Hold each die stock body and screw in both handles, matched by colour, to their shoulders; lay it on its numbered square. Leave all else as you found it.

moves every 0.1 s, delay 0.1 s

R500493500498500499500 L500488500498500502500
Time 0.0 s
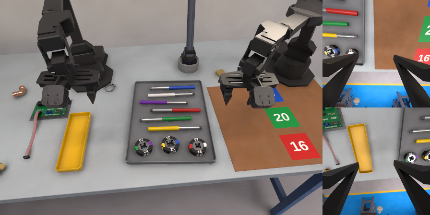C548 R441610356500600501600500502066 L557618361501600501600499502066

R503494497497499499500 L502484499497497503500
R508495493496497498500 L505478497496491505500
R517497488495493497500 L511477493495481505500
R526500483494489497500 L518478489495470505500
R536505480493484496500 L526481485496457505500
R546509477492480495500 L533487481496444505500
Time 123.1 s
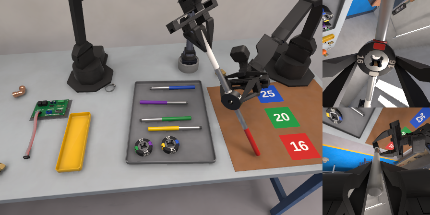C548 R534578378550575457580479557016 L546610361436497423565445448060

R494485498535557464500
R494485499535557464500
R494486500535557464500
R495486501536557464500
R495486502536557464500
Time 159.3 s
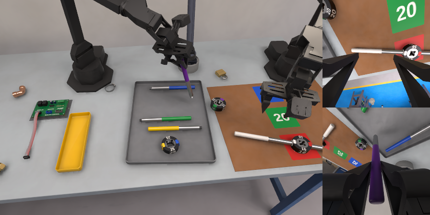C548 R522613405552585512431533564015 L589631360499600499596501472066

R492421482484503483500 L467491531496511502500
R491418481482503483500 L460492539496513502500
R490417481481503483500 L457494547496516501500
R489417481481503482500 L457495552496517502500
R488417481481503482500 L458497555496517502500
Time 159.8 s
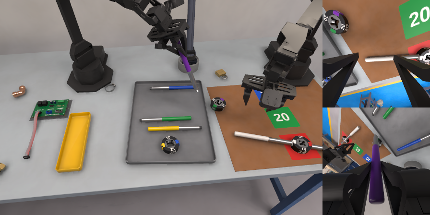C548 R520594398563578497438552559015 L578633372500600499591500459066

R488417480481503482500 L461499556496517502500
R487417480481503482500 L466506554497515501500
R487419481481503483500 L472512549498513500500
R487425484482502484500 L478516540498510500500
R488432487484502485500 L484518531499508500500
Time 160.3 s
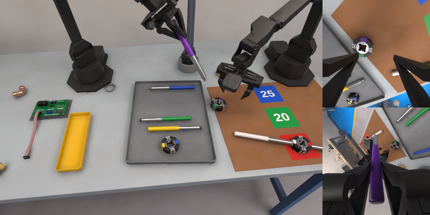C548 R518573389574565481450572549015 L563638392501600497581498441066

R489441492487501487500 L490518521
R490450496490501489500 L494514512
R491458500 L497508506
hold
hold
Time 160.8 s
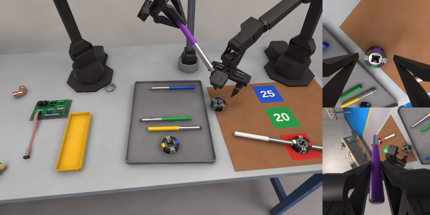C548 R516562384579556473457581541015 L559644400501600496576497436066

hold
L496501498
L493503495500501501500
R492472506495500494500 L494511494500502501500
L494517493500502501500
